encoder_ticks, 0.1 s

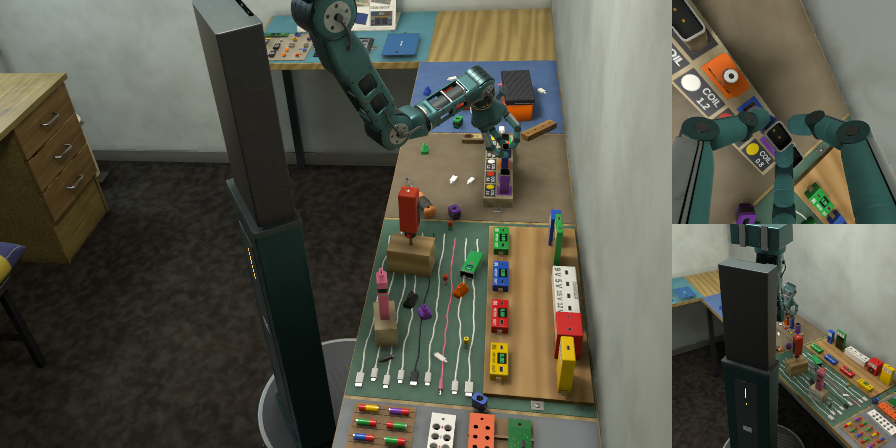R joints -8 17 86 21 -76 93, 571 63 130, 40 -27 -88, -12 -96 24, 23, tips 0 -24 152, 11 7 149, -19 11 152. Torso joints 811. Base. Camera -352 -1287 1148, 23 76 -61, 92 -37 -10
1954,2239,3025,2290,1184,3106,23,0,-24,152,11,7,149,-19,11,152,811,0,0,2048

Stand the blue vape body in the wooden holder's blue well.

1951,2237,2995,2288,1215,3095,8,0,-19,151,11,6,149,-11,11,149,811,0,0,2048
